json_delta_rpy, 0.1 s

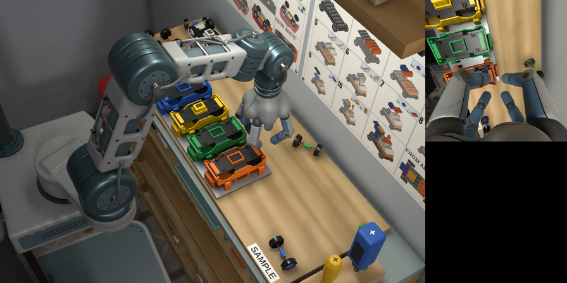R 508 -110 143, 3 3 -100, 61 -79 0, 38, tips 0 -29 157, 29 0 158, 0 28 157, -29 0 157. Base. Camera 51 -813 1135, 26 57 -78, 91 -42 0

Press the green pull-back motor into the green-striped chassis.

{"arm": {"position": {"x": 11.1, "y": -24.1, "z": 0.2}, "rotation": {"roll": -0.4, "pitch": -0.4, "yaw": 4.3}}}
